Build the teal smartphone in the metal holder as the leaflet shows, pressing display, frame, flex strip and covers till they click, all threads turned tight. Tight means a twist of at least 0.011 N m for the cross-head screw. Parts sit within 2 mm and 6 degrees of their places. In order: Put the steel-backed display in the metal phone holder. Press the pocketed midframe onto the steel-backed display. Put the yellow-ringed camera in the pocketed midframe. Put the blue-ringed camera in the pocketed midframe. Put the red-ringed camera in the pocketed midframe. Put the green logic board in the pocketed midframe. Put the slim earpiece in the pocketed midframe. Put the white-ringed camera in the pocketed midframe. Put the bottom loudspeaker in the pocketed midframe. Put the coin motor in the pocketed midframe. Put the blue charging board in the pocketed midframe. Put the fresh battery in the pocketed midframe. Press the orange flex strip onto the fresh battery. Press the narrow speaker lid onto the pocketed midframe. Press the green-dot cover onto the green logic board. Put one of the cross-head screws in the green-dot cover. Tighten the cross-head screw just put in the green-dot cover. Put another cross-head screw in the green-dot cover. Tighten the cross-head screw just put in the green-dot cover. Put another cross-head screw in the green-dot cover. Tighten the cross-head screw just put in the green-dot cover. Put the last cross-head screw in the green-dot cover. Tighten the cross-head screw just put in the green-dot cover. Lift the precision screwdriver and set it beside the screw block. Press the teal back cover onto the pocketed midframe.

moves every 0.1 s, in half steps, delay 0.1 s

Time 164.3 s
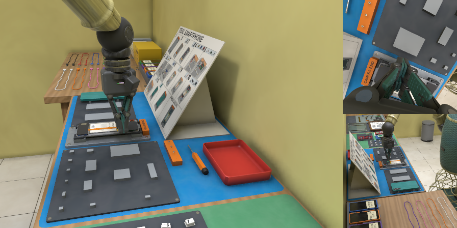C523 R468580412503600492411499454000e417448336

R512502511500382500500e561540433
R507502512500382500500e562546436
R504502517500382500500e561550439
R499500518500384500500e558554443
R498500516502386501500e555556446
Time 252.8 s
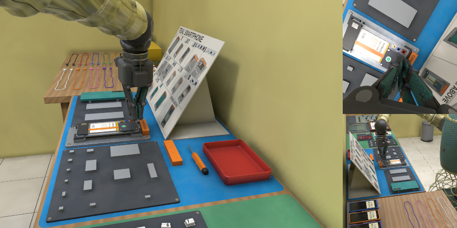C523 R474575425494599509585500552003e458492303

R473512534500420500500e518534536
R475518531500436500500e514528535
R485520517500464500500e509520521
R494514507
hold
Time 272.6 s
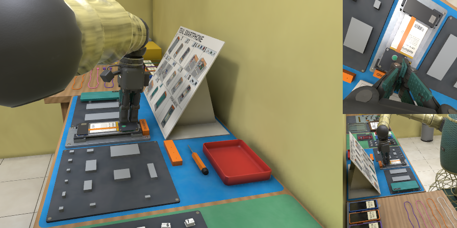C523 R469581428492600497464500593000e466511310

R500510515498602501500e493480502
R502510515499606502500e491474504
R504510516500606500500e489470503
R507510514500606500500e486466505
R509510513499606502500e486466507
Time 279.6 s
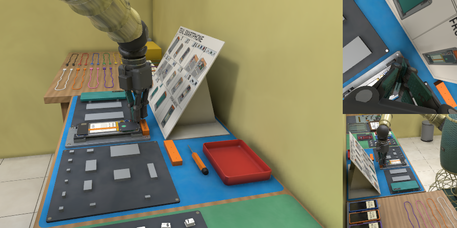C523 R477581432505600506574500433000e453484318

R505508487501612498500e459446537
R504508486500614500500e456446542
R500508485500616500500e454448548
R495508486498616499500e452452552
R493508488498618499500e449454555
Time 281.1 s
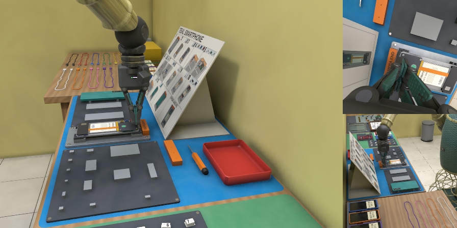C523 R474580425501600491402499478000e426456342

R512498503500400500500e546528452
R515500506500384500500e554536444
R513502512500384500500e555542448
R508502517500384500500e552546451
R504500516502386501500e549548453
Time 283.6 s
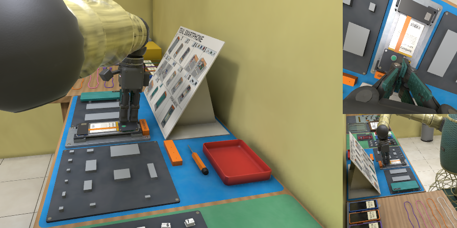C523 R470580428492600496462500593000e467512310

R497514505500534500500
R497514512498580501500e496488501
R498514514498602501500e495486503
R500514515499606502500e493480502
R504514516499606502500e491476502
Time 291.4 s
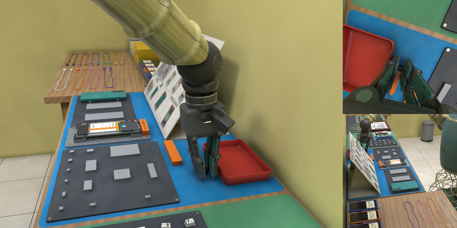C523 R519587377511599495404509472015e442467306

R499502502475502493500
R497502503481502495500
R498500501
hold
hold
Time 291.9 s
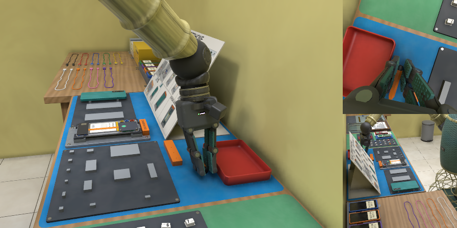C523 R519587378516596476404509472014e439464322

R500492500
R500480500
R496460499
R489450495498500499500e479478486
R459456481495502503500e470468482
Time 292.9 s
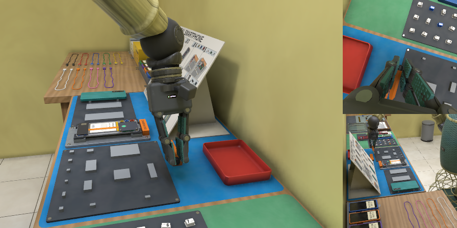C523 R500576368513594468404505474013e425451317

R438520469491502504500
R465534483495502503500
R487532495
R496518501499500502500
R498506501
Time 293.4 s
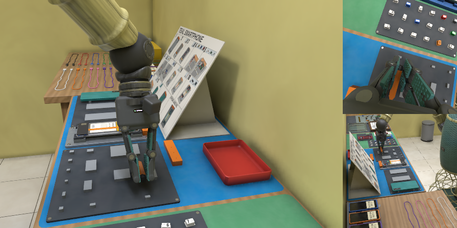C523 R486581361510592461403500476013e420447319

R500502500
hold
hold
R497502512
R494502523e505504512
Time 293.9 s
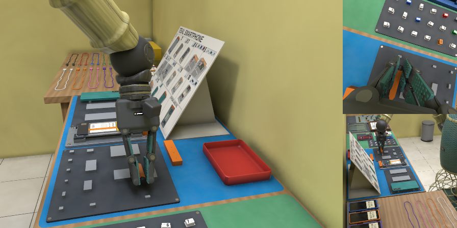C523 R486582361510592461403500475013e421448319

R494486523504500501500e501500490
R495464519512500503500
R494456523515500504500
R494458530516502502500
R493464533515500504500
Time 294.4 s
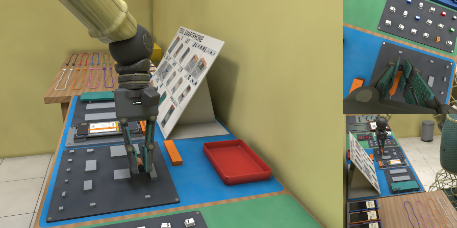C523 R485577365509593465403500476014e420446315

R493466535517500505508e500500459
R493472535517500505507e502502459
R491478535515500504500e502504468
R491480535515500504500
R490484539515500504500
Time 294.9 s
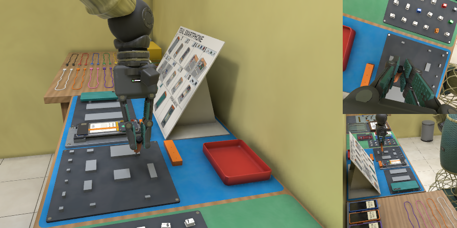C523 R483568373506597477403500476014e418445308

R492488539514500504500
R491492541514500504500
R489496541514500504500e514510487
R490502537514500504500
R494504523
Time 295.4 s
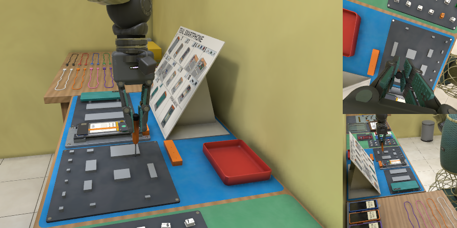C523 R481563383503599488403500476014e419446304

R497506510504500501492
hold
hold
R500506500500500500504
hold
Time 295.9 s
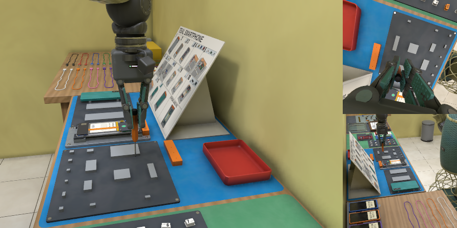C523 R480563386502600493403500476012e420447303

hold
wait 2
R500496500
R500484500500498500500
R499460504500486500500
R496444507498470499500e495498478
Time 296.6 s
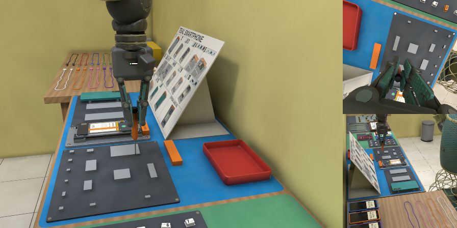C523 R480561386502600493403500474013e419447303

R490452524498444499500e508508477
R485472542498420499500e521518483
R484488547497410497500e530524487
R482496547499408498500e535528486
R482500545499408498500e537532485
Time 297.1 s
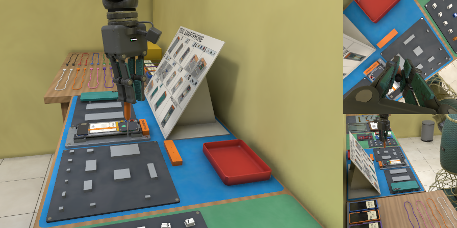C523 R477552395508599494439500421013e422449298

R484500545501408496500e537536485
R484500545501408496500e538538483
R482500545501408498500e541540486
R481500549501406498500e542542490
R480502553502410499500e542544496
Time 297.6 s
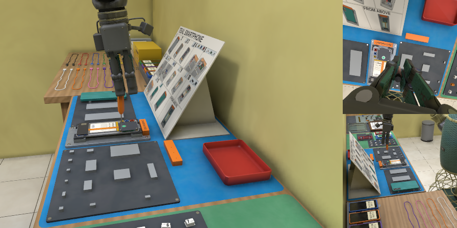C523 R472552407512599503522500403013e433459295

R481508551502422499500e538542504
R482514545502440499500e532534510
R489514528502466499500e520522509
R496512509
hold
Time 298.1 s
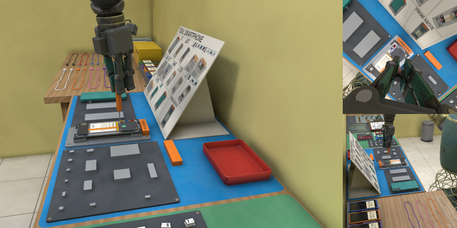C523 R468554418510599511570501428013e442468297

hold
hold
R500504500
R500510500
R499512502
R499508502
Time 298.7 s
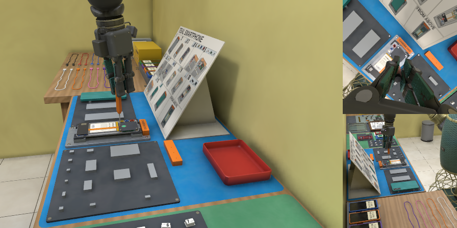C523 R468556418510599511570501428013e442469297

R500506500500508500500
R501506498500516500500
R501506498499518502500
R501506498499518502500
R500506500500514500500e499498504
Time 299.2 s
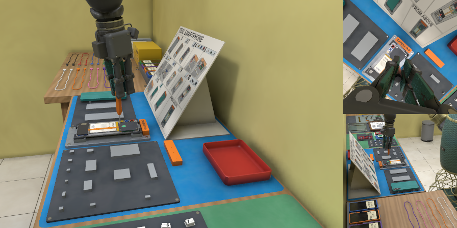C523 R468556417511599510563501422013e441467298

R500506500500508500500
R500506500499506502500
R500506500499508502500
R500506500500506500500
R500506500500506500500
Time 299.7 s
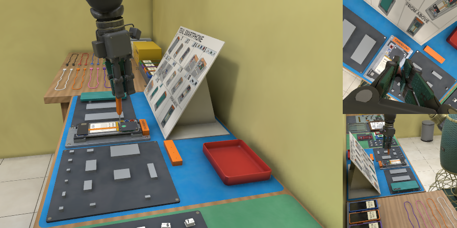C523 R468556417511599508555501417013e440466299

R501506498502512501500
R501506498500516500500
R500506500500518500500
R500506500499520502500
R501506498499520502500
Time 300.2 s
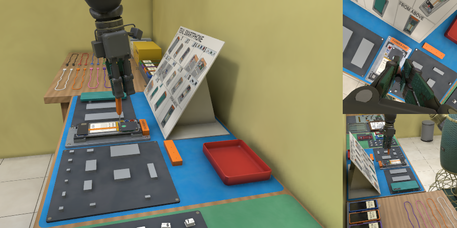C523 R468556417513599507546501411013e438463300

R501504498502518501500e497496505
R501504498500518500500
R500504500500520500500
R500504500500520500500
R500504500500518500500
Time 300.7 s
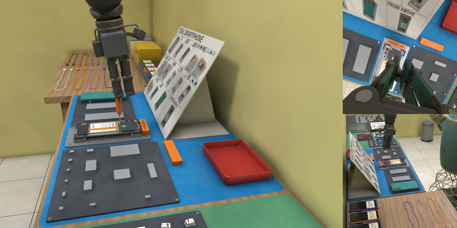C523 R469557416513599505529501404013e436461303

R501504498502518501500
R501504498502520501500e497496505
R501504498500522500500
R500504500500524500500
R499504498500526500500
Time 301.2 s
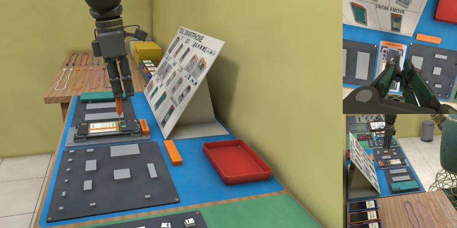C523 R469557416514599502511501401013e433458305

R499502498502526501500
R499502498502526501500
R500502500500526500500e493494511
R499500502500492500500
hold
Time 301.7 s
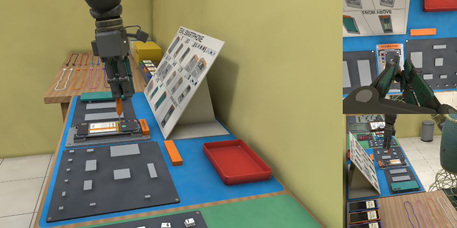C523 R469557415514599499489501401013e430455308

hold
hold
R499500502
R500500500500496500500
R499500502500490500500
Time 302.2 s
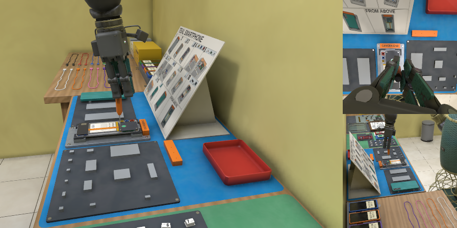C523 R469557415514599500497501400013e431456307

R499498502500490500500
R499496502
R500494500
R500490500
R496490515500490500500
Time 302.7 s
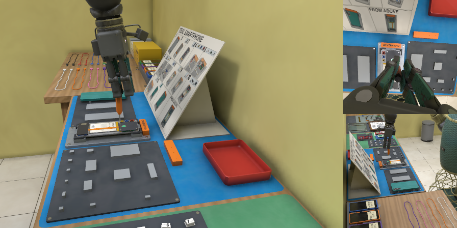C523 R469556415514599501502501400013e432456306

R489496543500472500500
R487502557498466499500
R488506553498472499500
R491504535500482500500e513512520
Re509510504
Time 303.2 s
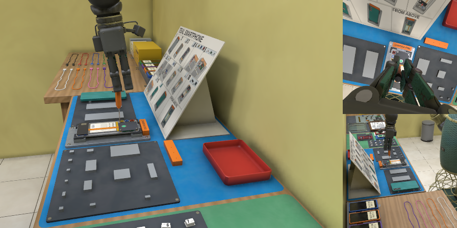C523 R467555425514599503523500403013e434458313

R499500502
hold
hold
R499502502
R499504502
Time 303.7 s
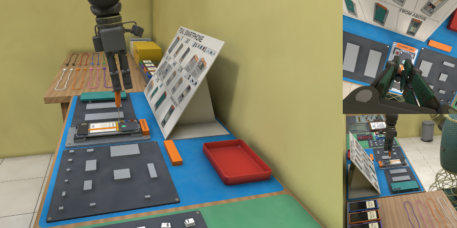C523 R466556427513599504526500403013e435460314

R499504502
R500506500
R500504500500508500500
R501504498500516500500
R501504498500518500500
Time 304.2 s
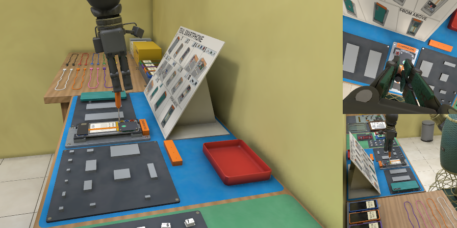C523 R466556427513599504524500403013e435459315

R501504498501518498500
R501504498500518500500e494494509
R501504498500518500500
R500504500500520500500
R500504500500520500500
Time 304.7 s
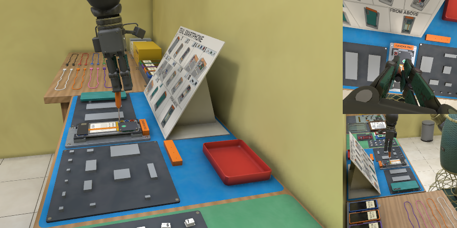C523 R466556427514599501507500400013e432457317

R500504500500518500500e493494511
R501504498500518500500
R499504498501520498500
R499504498501520498500
R498504499500518500500e494496507
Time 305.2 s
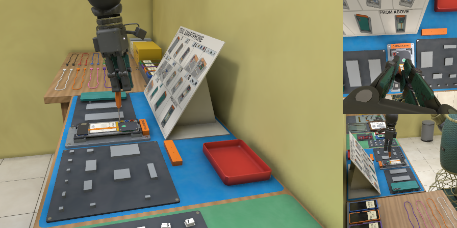C523 R466556426514599499489500401013e429454320

R501504498500518500500
R501504498500518500500
R499500498500518500500
R498500499500518500500
R498500499500520500500
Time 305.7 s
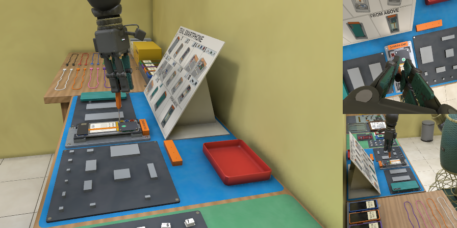C523 R466557426514599496472500404013e427453322

R499500498500522500500e493494511
R499500498500524500500
R501500498500524500500
R498500499500524500500
R498500499500526500500
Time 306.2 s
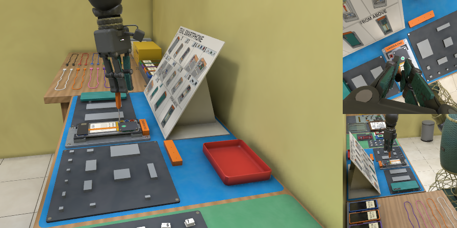C523 R466557425512599494453500412013e424450325

R499500498500526500500
R499500498500524500500e491494510
R499500498500524500500
R499500498500526500500
R498500499500526500500
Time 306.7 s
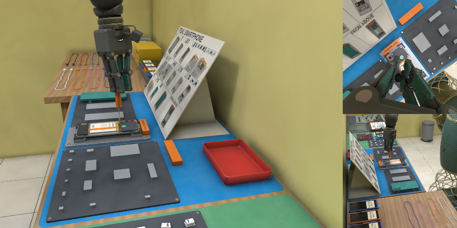C523 R465557425511599491433500425013e420448329

R498500499499524498500e488494513
R498500499500524500500
R499500498500526500500
R499500498500526500500
R496500499500524500500
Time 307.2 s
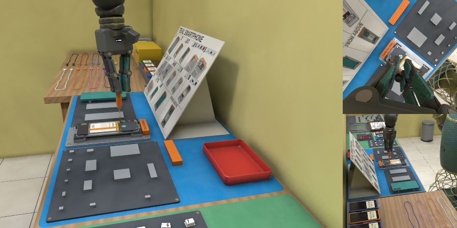C523 R465557424508599489417501444013e417446332

R496500499500524500500
R498498499500526500500
R498498499498524499500e491498512
R496500499500524500500
R498502499500526500500
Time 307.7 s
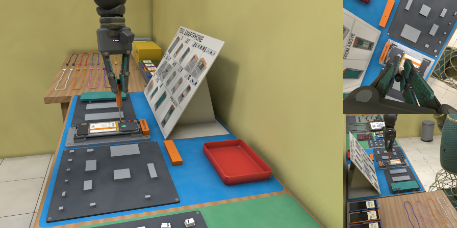C523 R464557424506599487406501465013e413445336

R498500499500526500500
R498498499500524500500
R496498499500524500500
R496500499500526500500e493496511
R496500501500526500500
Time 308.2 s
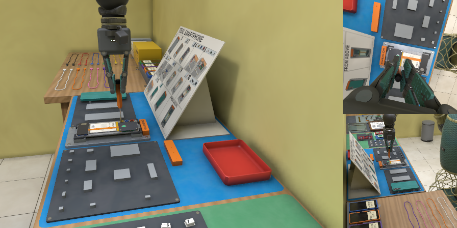C523 R464557424502599486401501488013e410443339

R498500499500522500500
R498500499500514500500
hold
R500500500
hold
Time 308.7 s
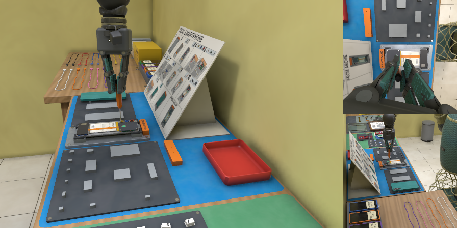C523 R463557424500599486400501504013e408443341

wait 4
R501500498
hold
hold
hold
R499500502500494500500
R499500502500488500500
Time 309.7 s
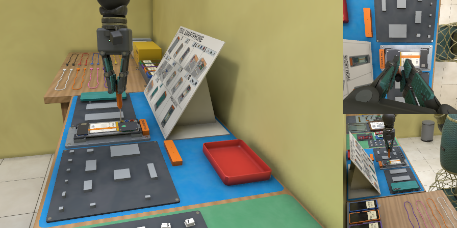C523 R463557423500599486400501504013e408443341

R500498500
R500496500
R500492500
R500490500500494500500
R502494501500466500500e518506480
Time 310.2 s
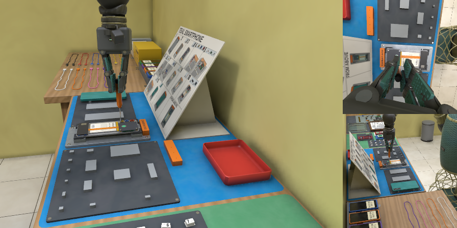C523 R463556424501599486400501499013e408443341

R503498503500436500500
R505502503500424500500e537516462
R503500505500422500500
R503500505500420500500e538520456
R503500505501420498500e541522453
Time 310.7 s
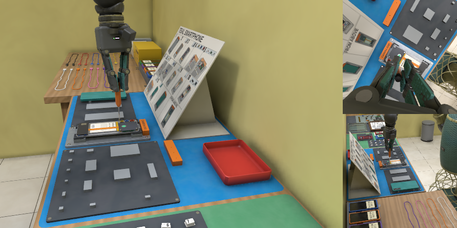C523 R464556424508599489415500447013e416445333

R503500503501422498500
R501500502500422500500e543526455
R501500504500420500500
R503502503500420500500e547536454
R503502505500420500500
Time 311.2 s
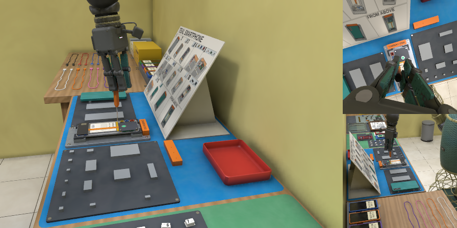C523 R465556425514599497475501403013e427452320

R503500505500426500500e543542462
R501500504500454500500
hold
hold
hold
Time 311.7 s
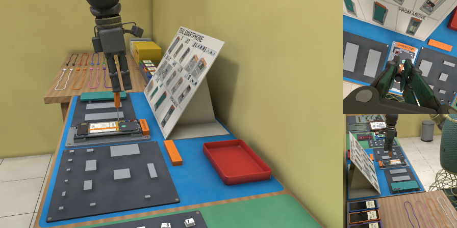C523 R466556426513599504526501403013e435460312

R502500501
R503500505
R503500505499500498500
hold
R500498500500500500500
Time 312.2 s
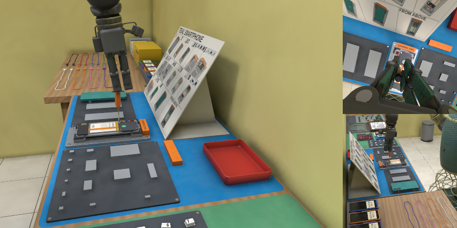C523 R466556427514599504525500403013e435460314

hold
hold
R498500501
R496502501
R498504499
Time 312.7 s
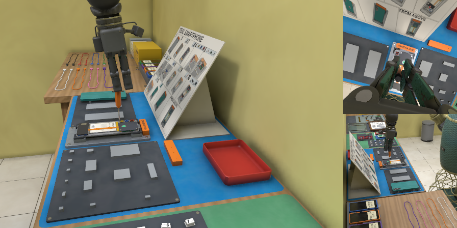C523 R466556427514599504525500403013e435460314

R500506500
R500504500500508500500
R501504498500514500500
R500504500500518500500
R500504500500518500500e493494511
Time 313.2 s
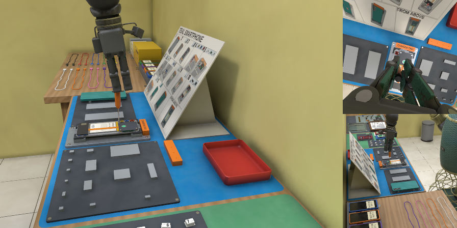C523 R466556427514599503520500402013e434459314

R498504499500518500500
R499504498500520500500
R499504498500520500500
R501504498500518500500
R501504498500518500500e496496507
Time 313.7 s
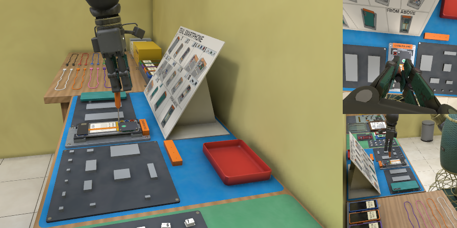C523 R466556426515599501503500400013e431456317

R501504498500518500500
R501504498500518500500
R500504500500520500500
R500504500500520500500
R500504500500518500500
